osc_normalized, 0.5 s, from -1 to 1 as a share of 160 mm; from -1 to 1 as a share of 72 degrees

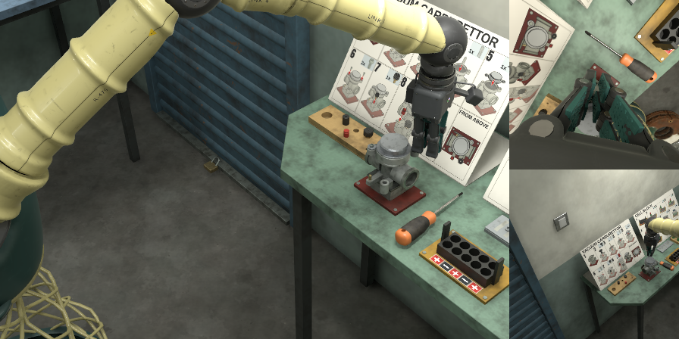R 912 -298 137, 0 1 -100, -84 -55 0, 8. Camera 176 -1190 1051, 29 70 -65, 90 -42 -5

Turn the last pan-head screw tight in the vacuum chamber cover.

[0.041, 0.039, -0.002, 0.002, 0.000, 0.309, 0.59]
